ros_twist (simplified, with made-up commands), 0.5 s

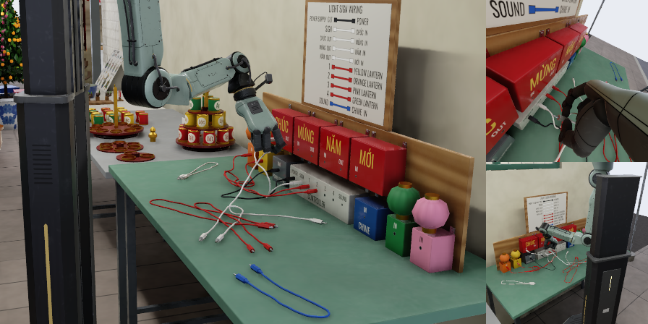R 411 243 131, 14 25 -96, 40 -90 -17, 0, tips 22 44 129, 32 64 130, 8 52 80, -14 50 72. Base. Camera 313 -1598 546, 1 97 -23, 100 -1 2

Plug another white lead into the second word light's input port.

twist: {linear: {x: 0.071, y: 0.019, z: -0.006}, angular: {x: 0.00, y: -0.01, z: -0.06}}
gripper: {position: 0.000}
thumb: {thumb_x: 0.003, thumb_y: 0.006, thumb_z: -0.004}
index: {index_x: 0.002, index_y: -0.005, index_z: -0.003}
middle: {middle_x: 0.000, middle_y: 0.002, middle_z: -0.002}
ring: {ring_x: 0.000, ring_y: 0.000, ring_z: -0.002}
cmd_vel: {linear: {x: 0.000, y: 0.000}, angular: {z: 0.000}}
